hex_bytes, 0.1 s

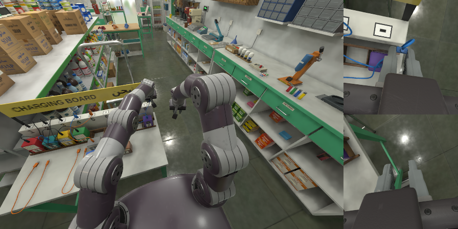R 36 551 522, 1 94 35, 100 0 -3, 26. L -163 549 630, -15 86 48, 96 0 29, 16. Base. Camera 780, 0 75 67, 100 0 0

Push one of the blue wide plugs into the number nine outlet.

800800800800800800B7E80B8008AC800800800FFF800800800
